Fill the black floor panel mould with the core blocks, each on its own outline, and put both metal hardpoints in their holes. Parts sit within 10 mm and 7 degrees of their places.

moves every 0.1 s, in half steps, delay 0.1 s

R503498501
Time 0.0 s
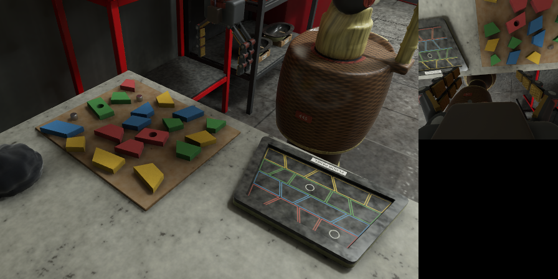C540 R511612466501600500423500564132e582478508

B500496500
B501487500
B502473500
R494498506 B504460500
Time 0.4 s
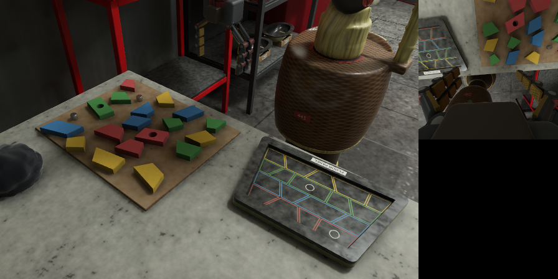C540 R508612468500600501423500564132e578478511

B505449500
B505442500
B505437500
B505435500
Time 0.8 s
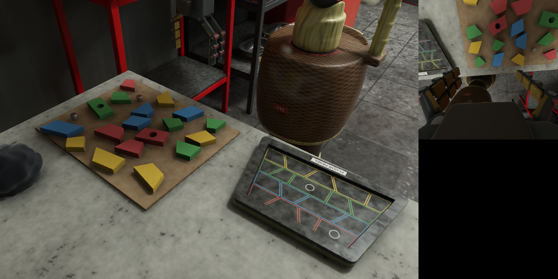C540 R488613482501600501423500564132e559478524

B505436500
B505440500
B505448500
B504458500
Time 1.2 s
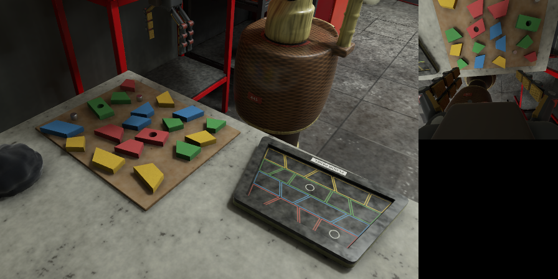C540 R467613497501600500423501564132e538478538

B502471500
B501484500
hold
hold
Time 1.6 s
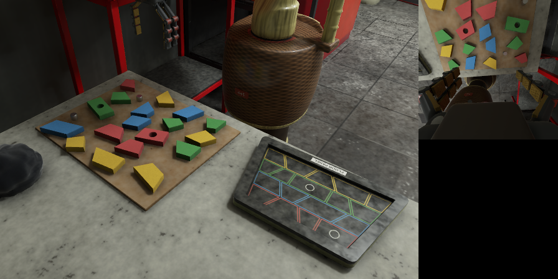C540 R461612501501600500423501564132e532478543

hold
hold
hold
hold
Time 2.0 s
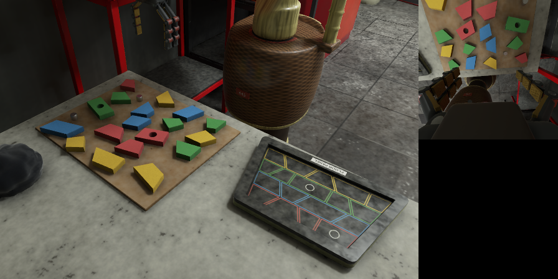C540 R461612501501600500423500564132e532478543

hold
hold
hold
hold
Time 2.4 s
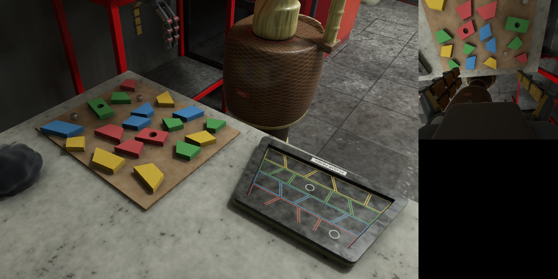C540 R461612501501600500423500564132e532478543

R501496502e500510500
Re505516503
Re510522505
R503494501e511526507
Re513530506
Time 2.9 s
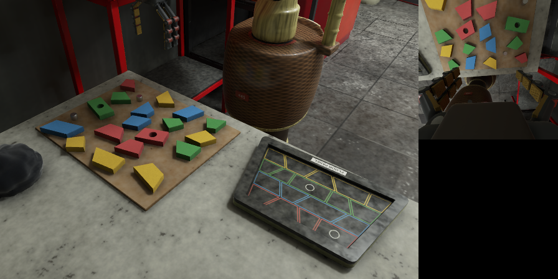C540 R461612501501600500423500564132e534482544

Re513532506
Re511532507
Re510532505
Re510532505
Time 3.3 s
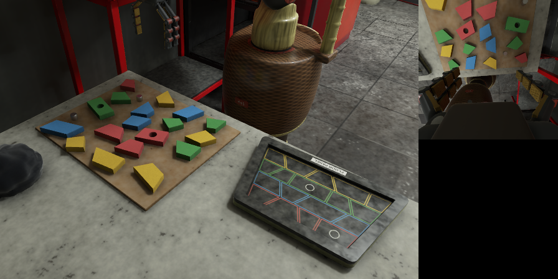C540 R461612501501600500423500564132e538488547

Re510532505
Re508532504
R501498502e508530504
Re505530503
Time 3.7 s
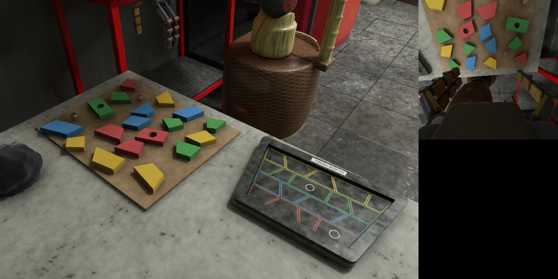C540 R461612501501600500423500564132e541494548

Re505526503
Re502518499
hold
hold
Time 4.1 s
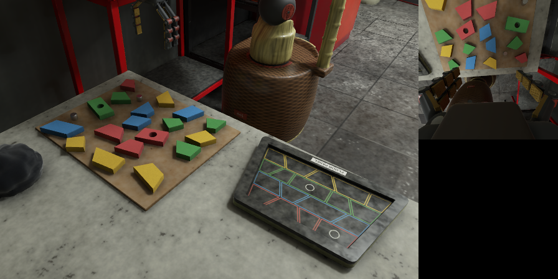C540 R461612501501600500423500564132e542498549

hold
hold
hold
R502502499500500500460
R503508495500500500460
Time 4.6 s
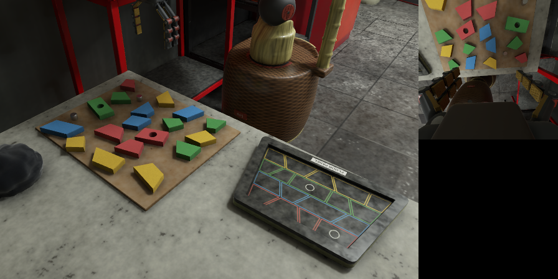C540 R461612501501600500423500564132e542498549

R502516487500500500460
R502524480500502500500
R501534472498510501460
R503542465498518501460
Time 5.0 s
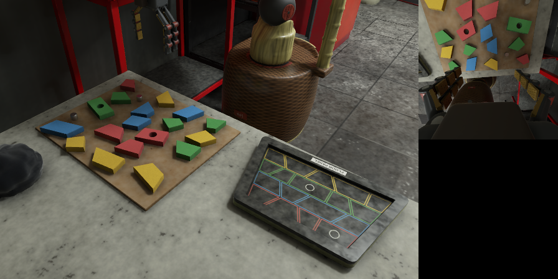C540 R461617498501600501424500565119e539499546

R503548459498528501460
R504552456500536500460
R504556454498538501466
R504556454498538501500
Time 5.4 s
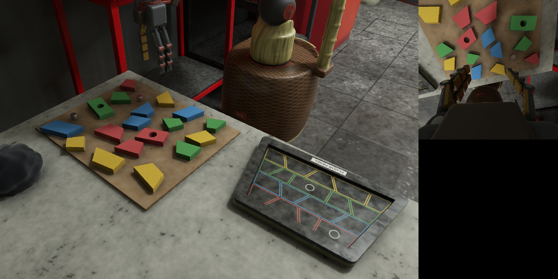C540 R462628489501600501440500580083e532503539

R504554454498538501500
R504552454498540501500
R503554453498540501500
R503554453498540501500
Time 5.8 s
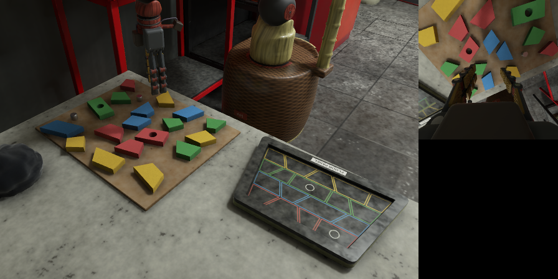C540 R462640479501600501465500594063e526508531

R503552453498538501500
R504546454498538501500
R503540457498538501500
R503534463498538501500
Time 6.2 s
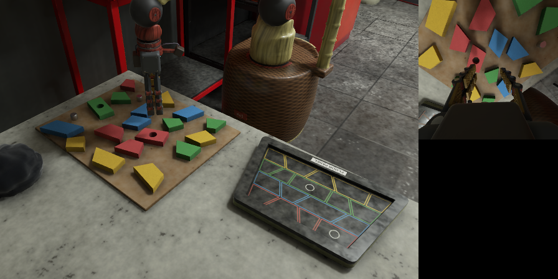C540 R463651469501600501492499600063e521514522

R502526468498538501500
R503518476498534501500
R501508485498526501500
R502504493498516501500
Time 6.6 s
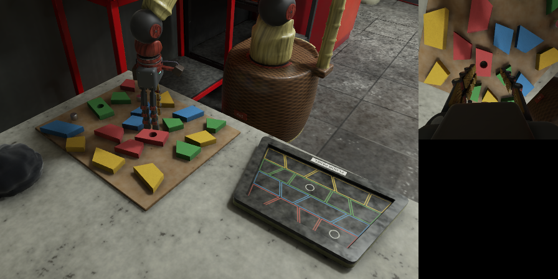C540 R463656462500600500518500598063e518517517

R501500496498508501500
R502498499500504500500
hold
hold
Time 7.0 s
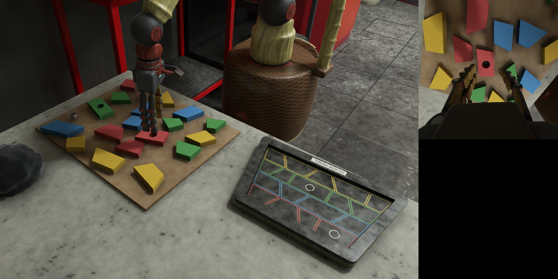C540 R463657461500600500524500597063e518517517

hold
hold
hold
R499494504
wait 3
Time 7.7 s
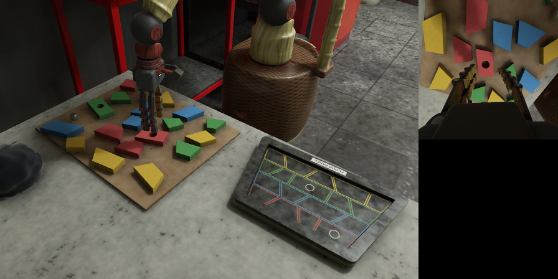C540 R463656462500600500524500597063e518517517

R502504499
R503510497
R504518494
R503524495
R503528497
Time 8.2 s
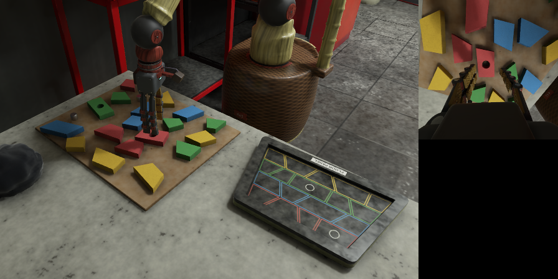C540 R463660460500600500524500597063e517519515

R502530499
R501528502
R501526502
R501520502
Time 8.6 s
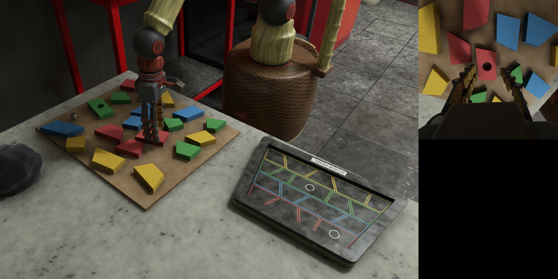C540 R464666460500600501524499597063e515522513

R501512502
hold
hold
R501496502498502501482
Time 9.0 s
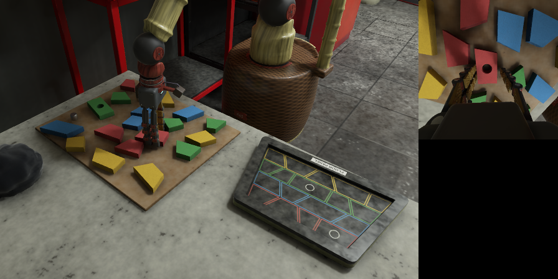C540 R464669460500600500524500597063e514523512

hold
hold
hold
hold
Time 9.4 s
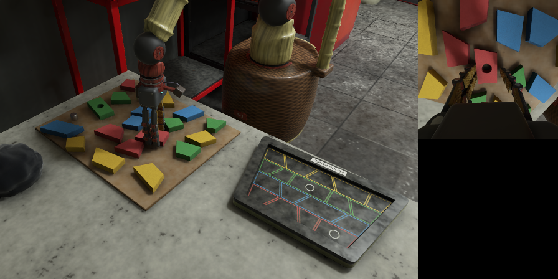C540 R464669460500600500525500597063e514523512

hold
hold
hold
hold
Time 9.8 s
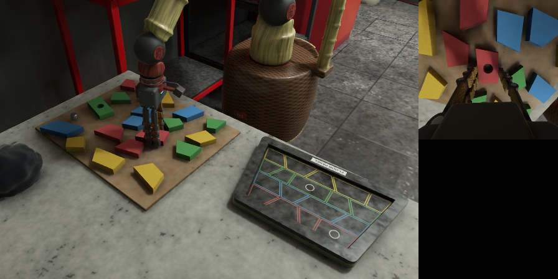C540 R464669460500600500525500597051e514523512

R501498502500498500492
R501496502
R501492502500500500500
R499484503
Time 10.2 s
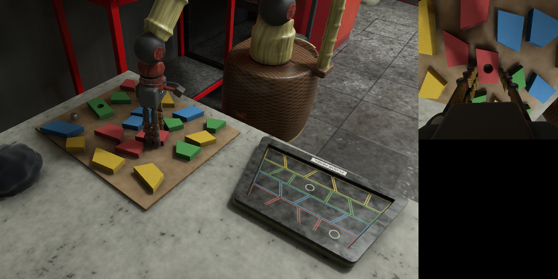C540 R464669460500600500524500597051e515523512

R501472502
R503460501500498500500
R508448497500490500500
R516440491500480500500
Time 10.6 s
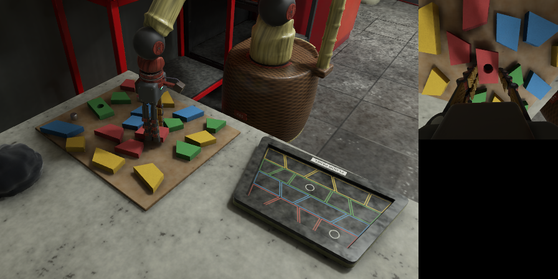C540 R464663460500600500523500597051e517519515

R533444479500470500500
R546454468500464500500
R557468462502460499500
R561478456502460499500
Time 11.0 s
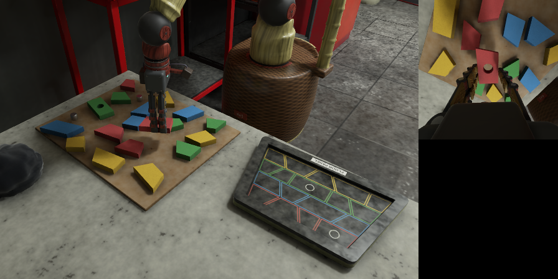C540 R471653455499600500501500600051e524515516

R563488456500460500500
R563494456499460498500
R564496458499460498500
R563496456499460498500
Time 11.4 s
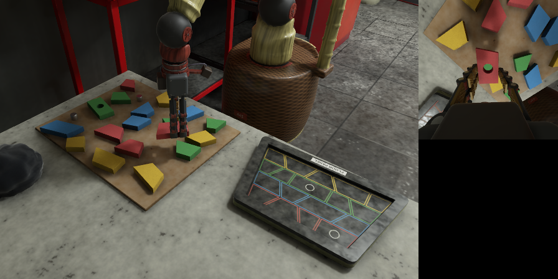C540 R484651445500600501472499596051e530514512

R563498456498460501500
R563498456498460501500
R561496456499460498500
R561496456499460498500
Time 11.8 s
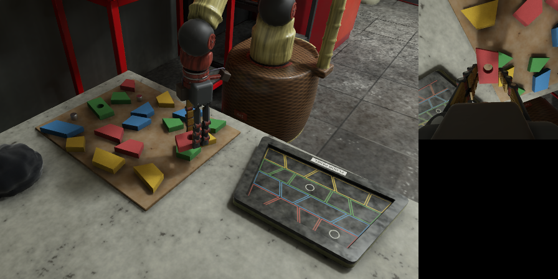C540 R497651435499600500446499584051e536515507

R561496456499460498500
R563496456500458500500
R563496456500458500500
R563496456497460499500
